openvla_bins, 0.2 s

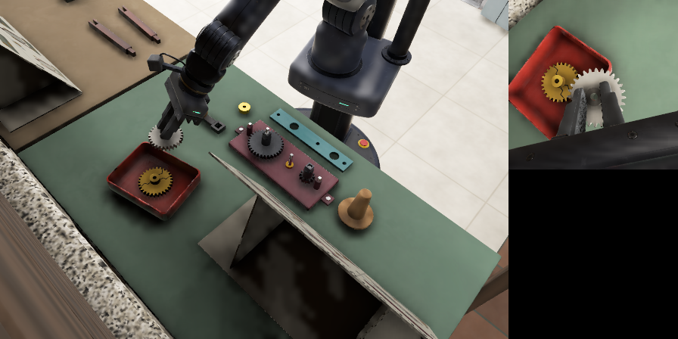R -190 -86 868, -56 63 54, -36 -77 53, 19. Base. Camera 761, 6 -58 -81

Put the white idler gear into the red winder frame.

166 129 124 131 121 118 0 128 128 128
